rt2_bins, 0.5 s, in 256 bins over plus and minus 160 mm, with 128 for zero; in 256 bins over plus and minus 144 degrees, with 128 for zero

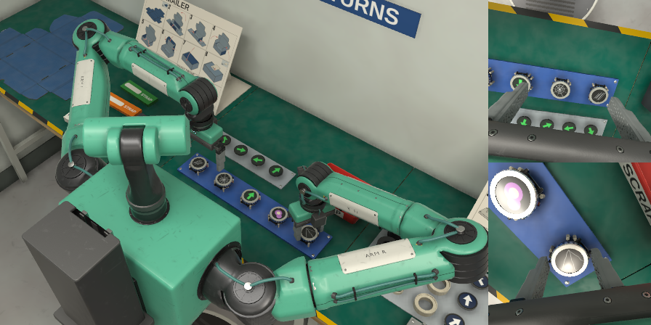R 407 -173 39, -1 0 -100, 88 -47 -1, 57. L 356 140 174, -1 1 -100, 3 100 1, 110. Base. Camera -328 -562 1226, 52 42 -74, 62 -78 -2

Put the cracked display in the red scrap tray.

0 128 128 128 128 128 90 215 128 128 128 128 128 128 0 128 128 128
